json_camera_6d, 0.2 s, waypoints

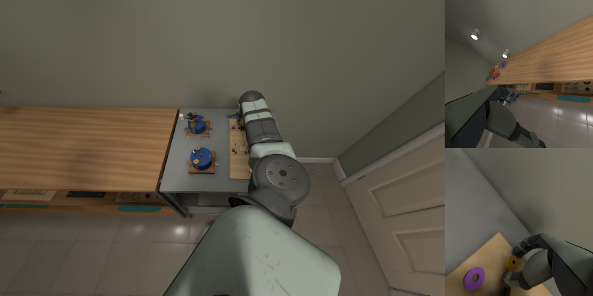R 108 -183 989, 0 57 82, 2 -82 57, 36, tips 12 15 104, 20 63 105, 5 64 106, -8 34 55. L -533 201 238, 0 57 82, 81 48 -33, 81, tips 13 10 103, 18 -89 104, 3 -89 105, -11 -90 102. Base. Head -54 55. Camera 733, 0 -57 -82
{"right": {"position": [0.108, -0.183, 0.989], "rotation": [-1.000, -0.021, 0.014, 0.025, -0.821, 0.571], "gripper": 0.036, "thumb": [0.012, 0.015, 0.104], "index": [0.020, 0.063, 0.105], "middle": [0.005, 0.064, 0.106], "ring": [-0.008, 0.034, 0.055]}, "left": {"position": [-0.533, 0.201, 0.238], "rotation": [0.586, -0.664, 0.464, 0.810, 0.481, -0.335], "gripper": 0.081, "thumb": [0.013, 0.010, 0.103], "index": [0.018, -0.089, 0.104], "middle": [0.003, -0.089, 0.105], "ring": [-0.011, -0.090, 0.102]}, "base": [0.000, 0.000, 0.000], "head": [-0.945, 0.961]}

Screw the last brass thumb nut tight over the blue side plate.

{"right": {"position": [0.108, -0.182, 0.991], "rotation": [-1.000, -0.021, 0.013, 0.025, -0.821, 0.571], "gripper": 0.036, "thumb": [0.012, 0.015, 0.104], "index": [0.020, 0.062, 0.105], "middle": [0.005, 0.064, 0.106], "ring": [-0.008, 0.034, 0.055]}, "left": {"position": [-0.533, 0.201, 0.238], "rotation": [0.586, -0.665, 0.463, 0.810, 0.482, -0.334], "gripper": 0.081, "thumb": [0.013, 0.010, 0.103], "index": [0.018, -0.089, 0.104], "middle": [0.003, -0.089, 0.105], "ring": [-0.011, -0.090, 0.102]}, "base": [0.000, 0.000, 0.000], "head": [-0.935, 0.959]}
